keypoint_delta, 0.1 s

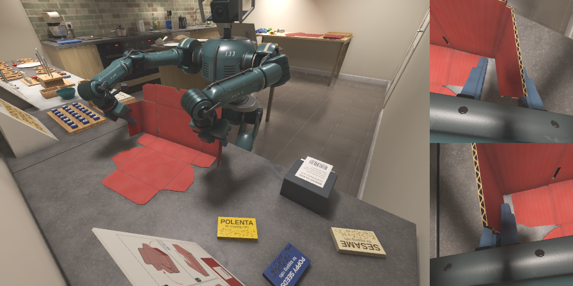R -359 396 728, 27 83 48, 87 0 -49, 2. L 7 369 535, 26 84 47, 87 0 -49, 37. Base. Camera 480, -1 58 82, 100 1 0

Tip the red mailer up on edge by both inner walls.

R501500500503500499495500504 L516440526496510481488510486 B500500500
